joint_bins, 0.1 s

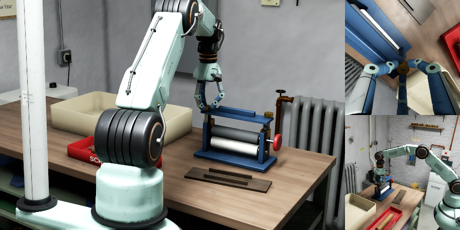R joints -5 43 62 0 71 -95, 626 60 182, -1 0 -100, -19 98 0, 24, tips 0 -18 146, 18 9 146, -18 11 146. Torso joints 319. Base. Camera -834 -469 638, 87 39 -30, 41 -91 0

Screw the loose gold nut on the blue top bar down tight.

128 128 128 129 128 170 17 128 128 128 128 128 128 128 128 128 128 128 128 128
